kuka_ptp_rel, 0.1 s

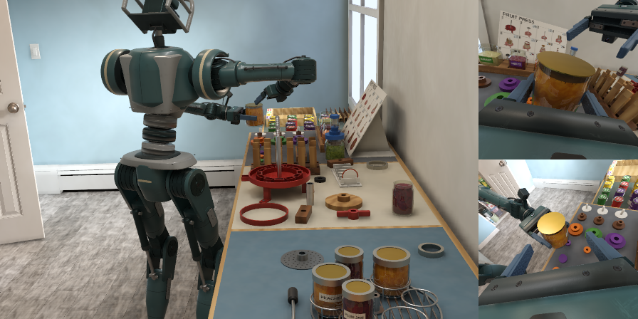R joints 103 79 -116 115 -48 30 -55, 461 -223 247, 42 74 -53, 87 -49 0, 104. L joints 59 19 -89 82 10 12 -129, 495 -146 167, 25 -96 -9, -97 -25 0, 81. Torso joints 461. Base. Camera -1709 -1301 699, 83 47 -28, 48 -88 -5

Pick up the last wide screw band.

R: PTP_REL {A1 0.47, A2 5.52, A3 0.26, A4 2.61, A5 -9.37, A6 1.29, A7 8.68}
L: GRIP(71.2)
